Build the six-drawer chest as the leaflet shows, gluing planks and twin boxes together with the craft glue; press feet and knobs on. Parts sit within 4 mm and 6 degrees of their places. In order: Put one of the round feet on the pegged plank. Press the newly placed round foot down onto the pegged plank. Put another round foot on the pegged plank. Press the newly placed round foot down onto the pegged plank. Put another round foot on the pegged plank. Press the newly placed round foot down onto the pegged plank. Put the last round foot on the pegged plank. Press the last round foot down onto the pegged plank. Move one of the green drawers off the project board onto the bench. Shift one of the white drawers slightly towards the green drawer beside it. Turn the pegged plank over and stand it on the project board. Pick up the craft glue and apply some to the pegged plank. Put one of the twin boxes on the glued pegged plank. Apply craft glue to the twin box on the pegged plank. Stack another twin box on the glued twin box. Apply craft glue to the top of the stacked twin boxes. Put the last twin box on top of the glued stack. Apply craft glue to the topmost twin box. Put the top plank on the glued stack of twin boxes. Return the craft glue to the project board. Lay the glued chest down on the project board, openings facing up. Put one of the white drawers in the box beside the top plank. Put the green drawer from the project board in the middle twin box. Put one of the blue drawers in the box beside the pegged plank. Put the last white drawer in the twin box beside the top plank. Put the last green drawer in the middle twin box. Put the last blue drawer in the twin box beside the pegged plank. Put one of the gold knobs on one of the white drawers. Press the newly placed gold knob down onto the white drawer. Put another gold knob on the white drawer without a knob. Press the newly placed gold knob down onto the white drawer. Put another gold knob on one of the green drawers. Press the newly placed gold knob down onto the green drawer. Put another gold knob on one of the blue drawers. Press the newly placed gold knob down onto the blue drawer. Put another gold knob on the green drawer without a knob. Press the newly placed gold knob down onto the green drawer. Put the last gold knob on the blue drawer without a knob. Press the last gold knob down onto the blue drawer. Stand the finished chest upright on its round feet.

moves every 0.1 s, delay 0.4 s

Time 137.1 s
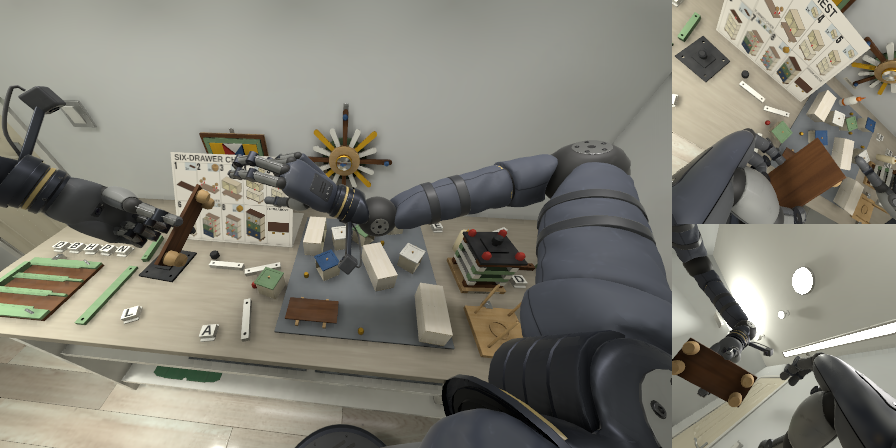C541 R470550338410522538464412468077t515501624i524592625m506593626r490540566l479539559e597540329 L440559323591541494531423444037t515489625i515420626m506455562r490458556l478458551e375525236 E474542

R517492504491509485500e507456470
R516493504491509486500e504460471
R514495504493508490500e504475478
R511496503494506493500e504488487
R510498503495505493500e504495491
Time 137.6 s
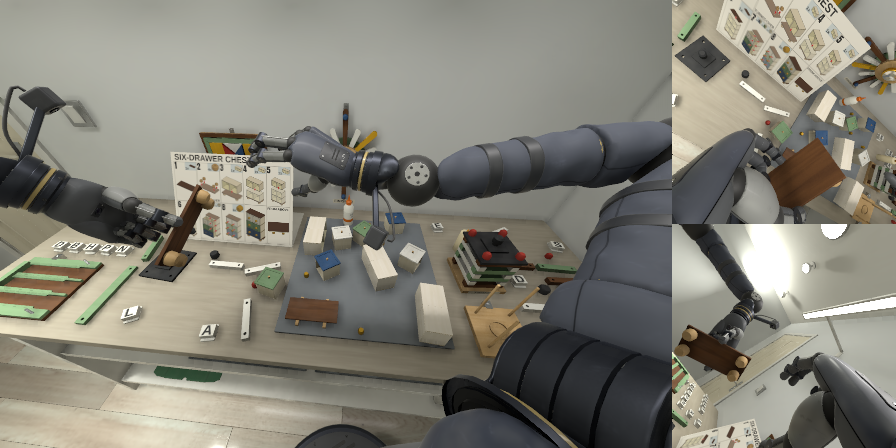C541 R479547340428552546437423488077t515501624i524592625m506593626r490540566l479539559e607527316 L440559323591541494531423444037t515489625i515420626m506455562r490458556l478458551e375525236 E474542

R510497504495505494500e505503496
R510498502494505493500e505505497
R514499501492505490500e504494490
R519500502490506489500e504492487
R521499503489507488500e505497491
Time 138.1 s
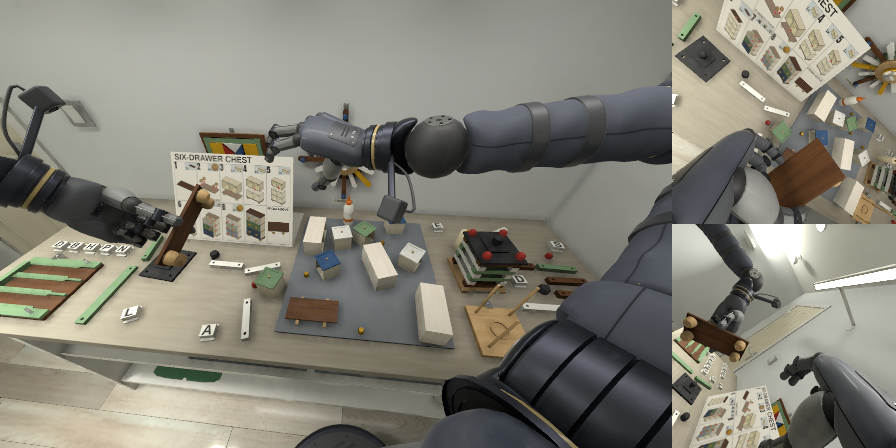C541 R487545342446570546423436507077t515501624i524592625m506593626r490540566l479539559e610515306 L440559323591541494531423444037t515489625i515420626m506455562r490458556l478458551e375525236 E474542

R524502503487508487500e505506498
R527504503485508486500e505512503
R534509503481508484500e505517507
R542514503477509482500e503518509
R539515502478508483500e501514509
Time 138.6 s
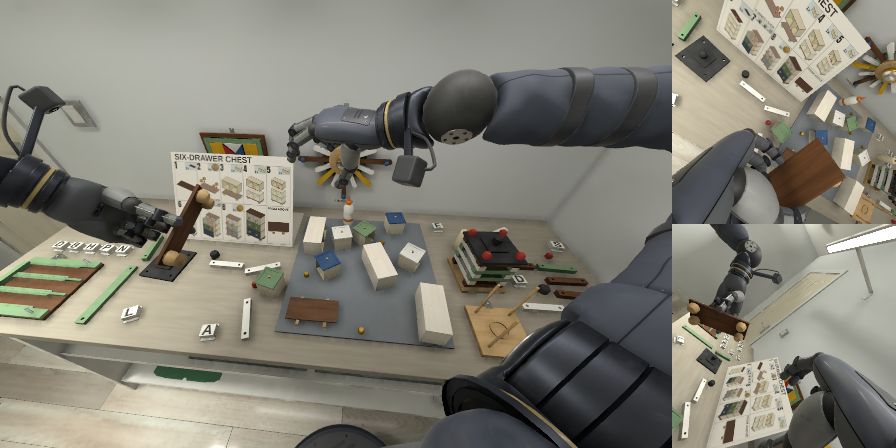C541 R497545343465586538415454526077t515501624i524592625m506593626r490540566l479539559e613515302 L440559323591541494531423444037t515489625i515420626m506455562r490458556l478458551e375525236 E474542

R530512501483505487500e499510508
R517507500490503492500e499505505
R507503500
R501501500
hold
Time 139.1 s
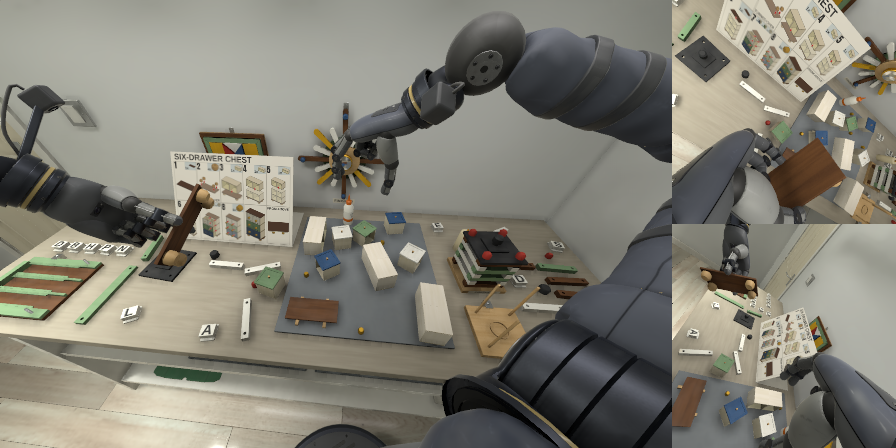C541 R517551343495600506413493549077t515501624i524592625m506593626r490540566l479539559e615523305 L440559323591541494531423444037t515489625i515420626m506455562r490458556l478458551e375525236 E474542

hold
B500500493
B500500478
R501500500 B500500460
L503499501 B500500446
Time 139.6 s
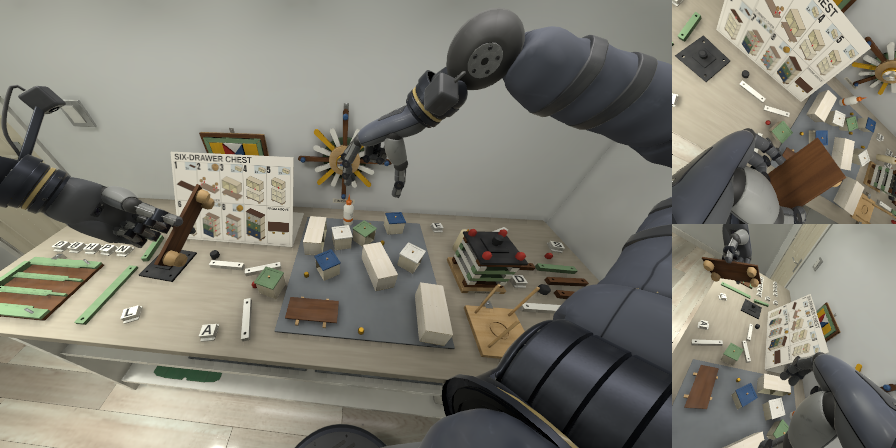C541 R521552343500600500414500550077t515501624i524592625m506593626r490540566l479539559e615525306 L440559323591541494531423444037t515489625i515420626m506455562r490458556l478458551e375525236 E474542

B500500439
R502500500 B500500439
B500500447
B500500461
B500500480
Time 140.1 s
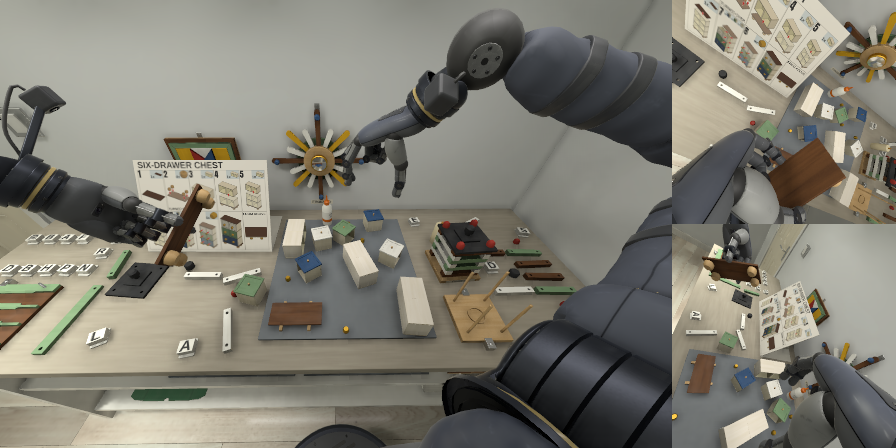C541 R521552343500600500414500550077t515501624i524592625m506593626r490540566l479539559e613525309 L440559323591541494531423444037t515489625i515420626m506455562r490458556l478458551e375525233 E474542

L498500499
R497500500 L497500499
L498500499
hold
hold
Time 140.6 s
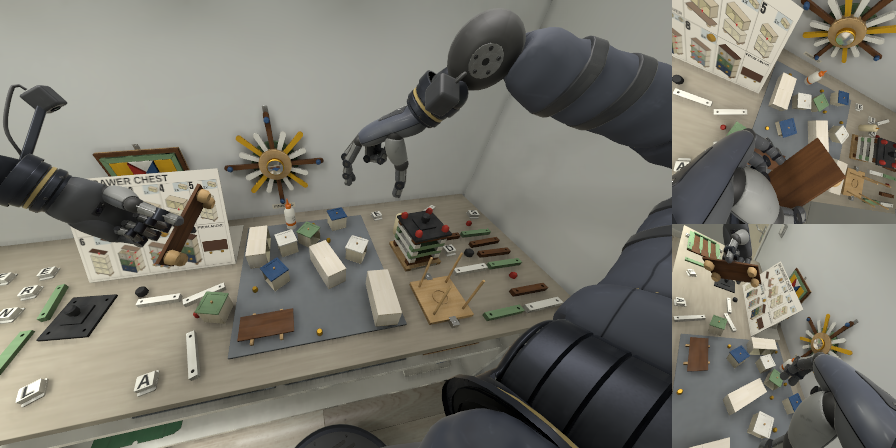C541 R521552343499600500414499550077t515501624i524592625m506593626r490540566l479539559e615525306 L440559323591541494531423444037t515489625i515420626m506455562r490458556l478458551e375525236 E474542

L503501500501501501500
L510509501503504505500
L521519503506509510500
L534530505510514516500
L544538506512518520500e518488532
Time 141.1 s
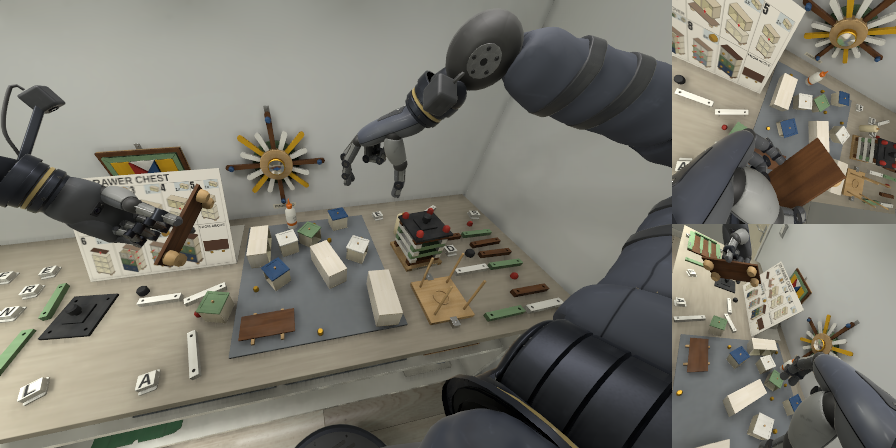C541 R520552343500600500414499550077t515501624i524592625m506593626r490540566l479539559e615525306 L440559323591541494531423444037t515489625i515420626m506455562r490458556l478458551e375525236 E474542

L549541506514519522500e525484538
L549541505515520522500e531483541
L549542504514520522500e539481544
L549543504514519522500
L549543504515519522500
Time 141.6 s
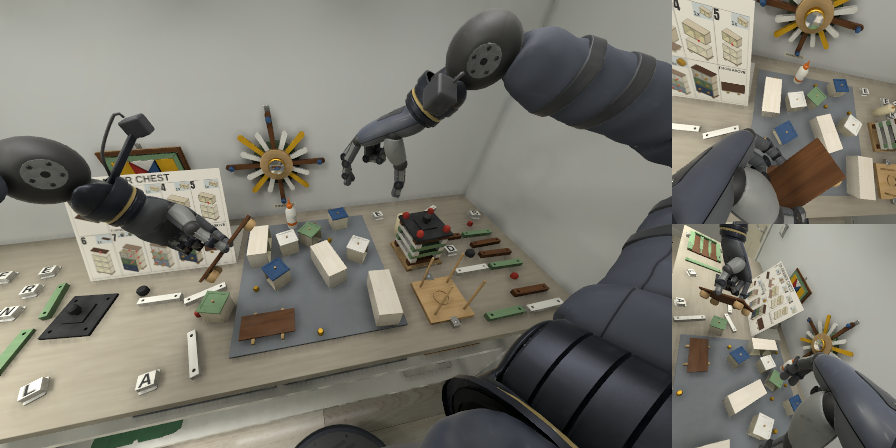C541 R520552343500600500414500550077t515501624i524592625m506593626r490540566l479539559e615525306 L455575325574565483533442425037t515489625i515420626m506455562r490458556l478458551e380522246 E474542

L549544503515520523500e553506548
L550544503515520523500e550526548
L548543504514519521500e554531544
L538540504512515517500e546533534
L528536502509510512500e529541525
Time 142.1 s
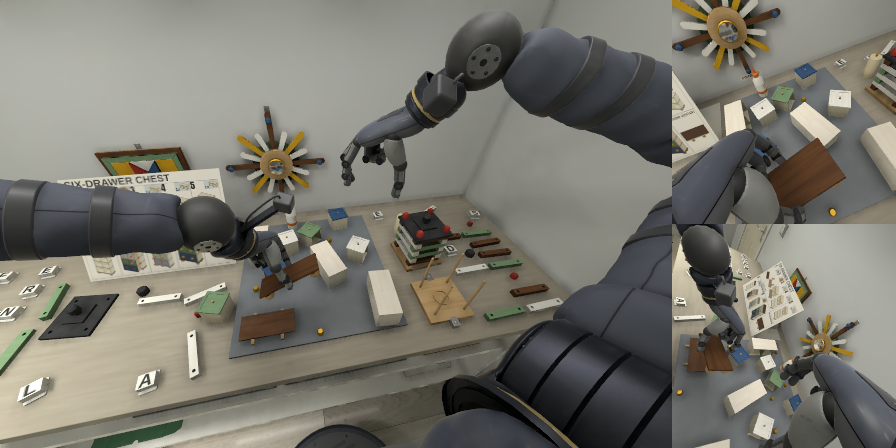C541 R520553343500600500414500550077t515501624i524592625m506593626r490540566l479539559e615525306 L478597327539591482519474405036t515489625i515420626m506455562r490458556l478458551e403514270 E474542

L515533501505505506500e508547516
L504531500502502502500e496548509
L499528500e492544504
L499523500e492535501
L500513500e497522500
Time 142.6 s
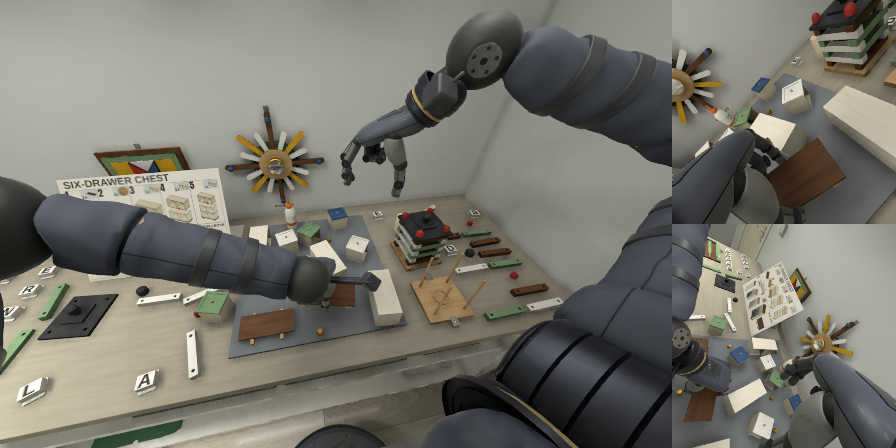C541 R520552343500600500414499550077t515501624i524592625m506593626r490540566l479539559e615525306 L498619328501600498493498400037t515489625i515420626m506455562r490458556l478458551e426530290 E474542

Le500507500
hold
hold
L499503499502500500500e499507500
L500505499504501500500e498513499
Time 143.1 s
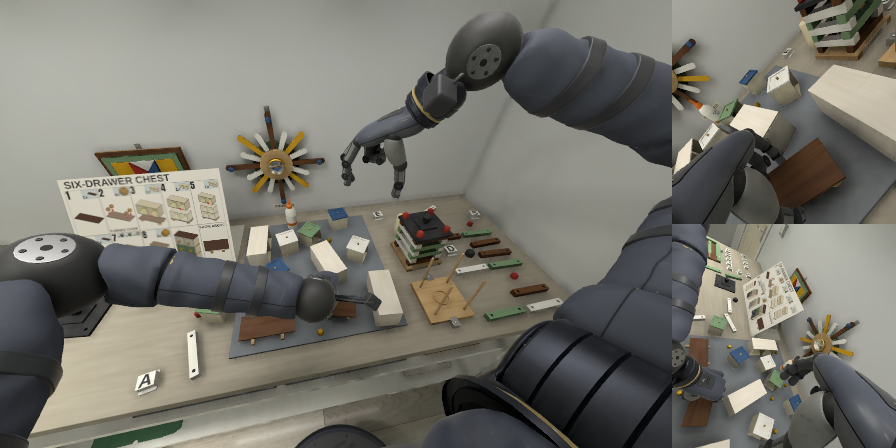C541 R520552343500600500414500550077t515501624i524592625m506593626r490540566l479539559e615524306 L500632329500600499491499400037t515489625i515420626m506455562r490458556l478458551e425550292 E474542

L500507499e498514499
L500506499e498512499
L500503500e499510499
L500501500t501487499i501514498r500499500
Lt500495500i500505500
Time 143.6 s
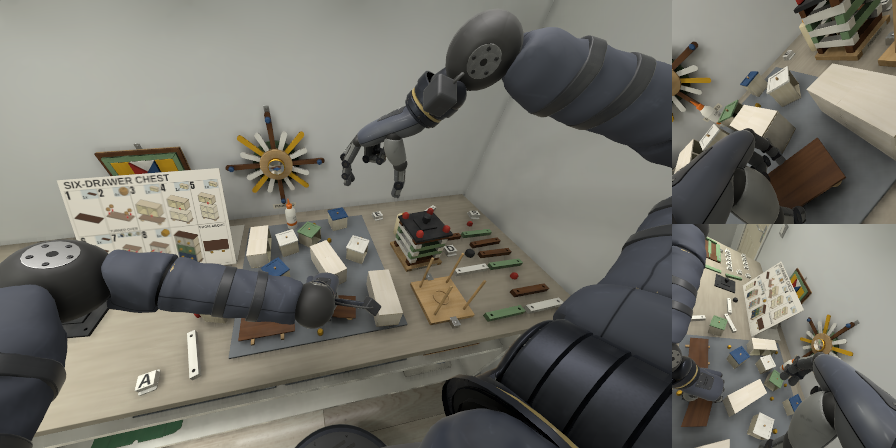C541 R520553343500600500414499550077t515501624i524592625m506593626r490540566l479539559e615525306 L500633329499600502491502400037t515489625i515420626m506455562r490458556l478458551e424553292 E474542

Lt500501500i500499500r500501500
Lt500502500i500498500r500501500
Lt500503500i500497500
Lt500504500i500496500
Lt500510500i500489500m500501505r500501502l501502502
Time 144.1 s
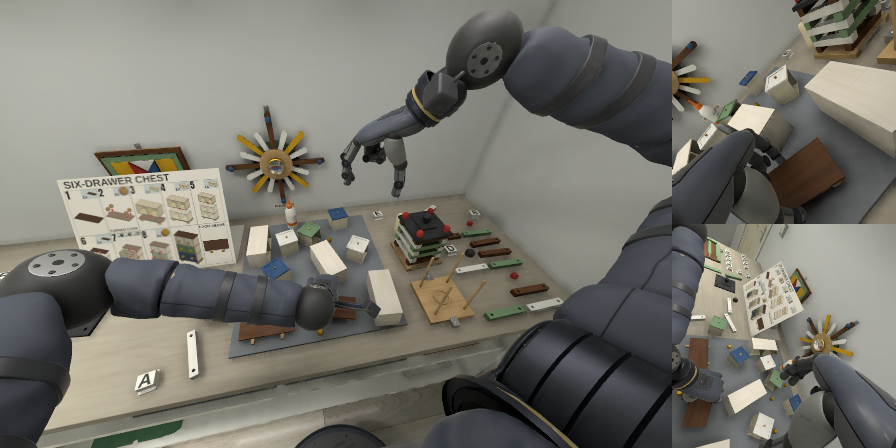C541 R520552343500600500414499550077t515501624i524592625m506593626r490540566l479539559e615525306 L500635329500600503490503401037t515490625i514419626m506455562r490457556l478458550e423557292 E474542

Lt500507500m500501506r500501506l501502505
Li500494500m500499507r500501505
Lm500500506
Lm500500505r500499504l500500503
Lm500501504l500500503
hold
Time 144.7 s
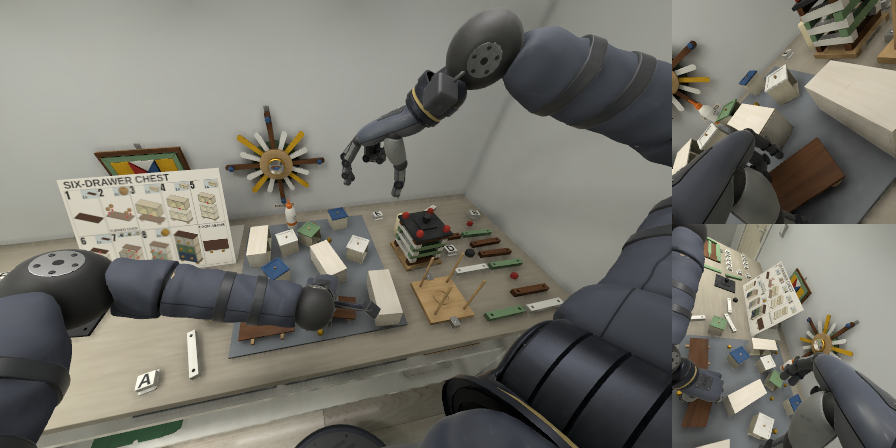C541 R520552343500600500414499550077t515501624i524592625m506593626r490540566l479539559e615525306 L500635328500600503490503401053t515499625i514407626m506456567r490460560l478460554e423557292 E474542

Lr500500502l500500502
Ll501500501
L500498500r500501501l501500501
L500490499e495501498
L499480499e493502497
L499470499
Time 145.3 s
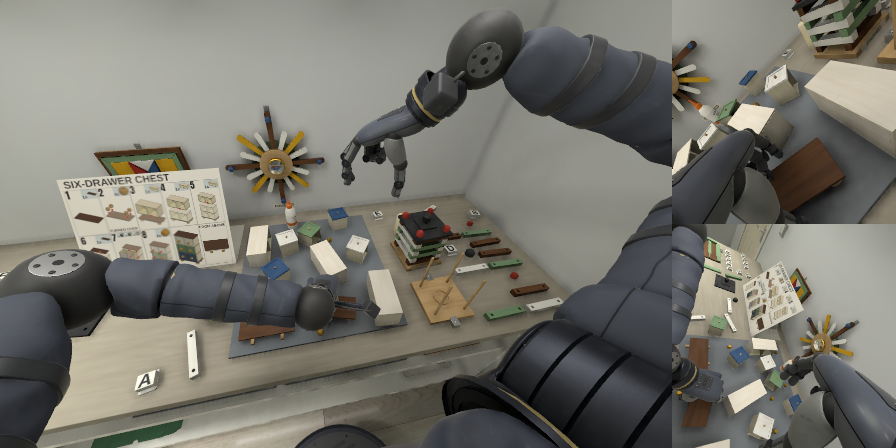C541 R520552343500600500414499550077t515501624i524592625m506593626r490540566l479539559e615525306 L500635328500600503490503401053t515500625i514406626m506456574r490459565l478461558e423557292 E474542

L500464500
L501467500i501500500
L500476500
L500487500
hold
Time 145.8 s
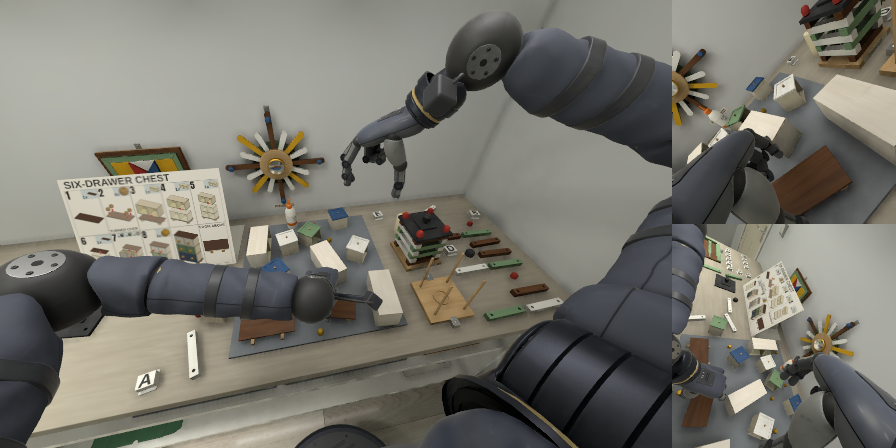C541 R520553343500600500414500550077t515501624i524592625m506593626r490540566l479539559e615525306 L500627328500600503490503401053t515500625i514406626m506457574r490460566l479461559e420556291 E474542

hold
hold
hold
Lt500502500i501498500m500500504
Lt500505500i503494500m499495523
Lt500509499i506490499m499472544
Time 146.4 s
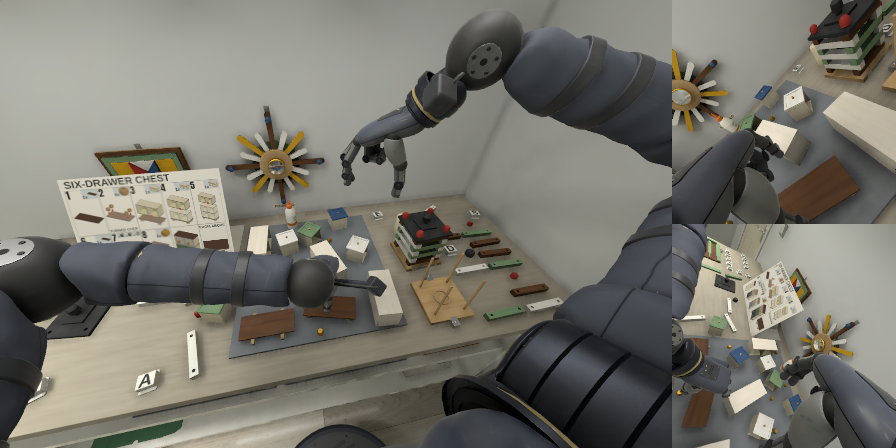C541 R520552343500600500414499550077t515501624i524592625m506593626r490540566l479539559e615525306 L500617328500600503490503401053t515500625i515406626m506457574r490460566l479461559e419550291 E474542

Lt500510498i507491498m500448543
Lm501445526
Lm502467506
Lt500502500m501484500
hold
hold
